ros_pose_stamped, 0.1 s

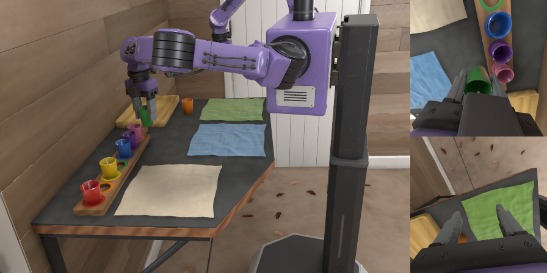R 427 -303 142, 0 0 -100, -100 -8 0, 70. L 516 213 125, 0 -1 -100, 98 -17 0, 47. Base. Camera -89 1148 540, 36 -83 -42, -93 -36 -8
right_pose: {position: {x: 0.4273, y: -0.3031, z: 0.1422}, orientation: {x: 0.734, y: -0.679, z: 0.000, w: 0.000}}
right_gripper: {position: 0.0696}
left_pose: {position: {x: 0.5164, y: 0.2127, z: 0.1245}, orientation: {x: 0.766, y: 0.643, z: -0.003, w: 0.004}}
left_gripper: {position: 0.0466}
base: {forward: 0.0000, left: 0.0000, turn_left: 0.000}

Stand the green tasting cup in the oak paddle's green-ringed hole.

right_pose: {position: {x: 0.4273, y: -0.3030, z: 0.1423}, orientation: {x: 0.734, y: -0.679, z: 0.000, w: 0.001}}
left_pose: {position: {x: 0.5248, y: 0.2594, z: 0.1249}, orientation: {x: 0.751, y: 0.661, z: -0.001, w: 0.000}}
left_gripper: {position: 0.0428}
